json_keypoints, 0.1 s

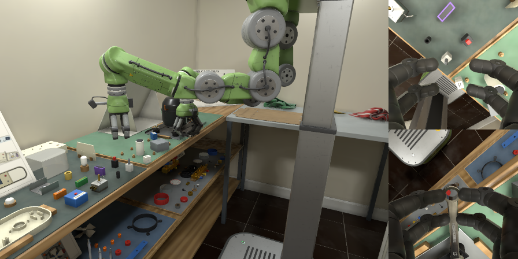R 387 73 875, -7 2 -100, 64 77 -3, 13, tips 17 -16 130, 18 14 130, -18 11 130, -18 -12 130. L 496 390 948, 1 -2 -100, 71 -71 3, 35, tips 18 26 131, 18 -25 131, -18 -26 131, -18 25 130. Base. Camera -91 1079 1248, 39 -87 -29, -91 -41 2
{"right": {"points": [395.7, 70.5, 994.3, 376.7, 59.9, 875.1, 398.0, 85.5, 874.1], "thumb": [17.3, -15.8, 130.1], "index": [18.4, 13.6, 130.0], "middle": [-18.4, 10.9, 130.2], "ring": [-18.4, -12.0, 130.1]}, "left": {"points": [494.0, 393.0, 1068.0, 514.9, 370.7, 948.8, 476.2, 409.6, 947.4], "thumb": [18.4, 25.9, 130.9], "index": [18.4, -25.1, 130.6], "middle": [-18.4, -25.7, 130.6], "ring": [-18.4, 25.4, 130.4]}, "base": [0.0, 0.0, 0.000]}

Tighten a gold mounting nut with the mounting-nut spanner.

{"right": {"points": [401.9, 77.2, 995.0, 387.3, 72.5, 875.6, 401.1, 87.0, 875.0], "thumb": [18.6, -6.4, 124.3], "index": [20.4, -1.1, 121.0], "middle": [-16.4, -3.1, 121.2], "ring": [-16.4, 4.0, 121.1]}, "left": {"points": [494.1, 392.8, 1067.9, 515.3, 370.3, 948.7, 476.0, 409.7, 947.2], "thumb": [18.4, 25.8, 130.9], "index": [18.4, -25.3, 130.7], "middle": [-18.4, -25.8, 130.5], "ring": [-18.4, 25.0, 130.9]}, "base": [0.1, 0.0, 0.000]}
